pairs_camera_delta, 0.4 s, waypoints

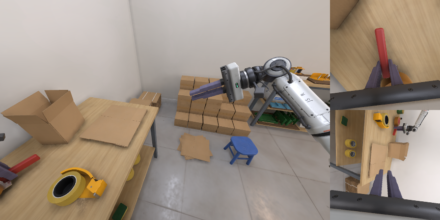R 120 -62 467, -86 24 45, -46 -75 -47, 14. L -704 295 512, 0 78 63, 82 36 -45, 22. Base. Camera 588, 0 -78 -63

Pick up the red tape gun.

R: position x=+0 y=+0 z=+0 rotation rx=-0.1 ry=-0.3 rz=+0.3 | L: position x=+8 y=+16 z=-20 rotation rx=-0.7 ry=+12.0 rz=+9.6 grip=-21 | base forward=+0 left=+0 turn_left=+0.0
